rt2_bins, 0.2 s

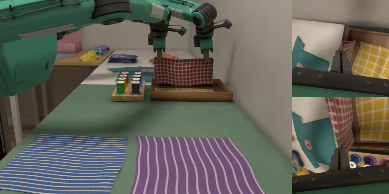R 535 305 141, -3 52 -85, 11 -85 -52, 3. L 730 332 141, 12 54 -83, 12 -84 -53, 3. Base. Camera 664 -848 321, -15 94 -29, 99 16 1

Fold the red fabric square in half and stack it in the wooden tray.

0 128 127 129 128 128 128 245 128 127 128 128 128 128 244 128 128 128
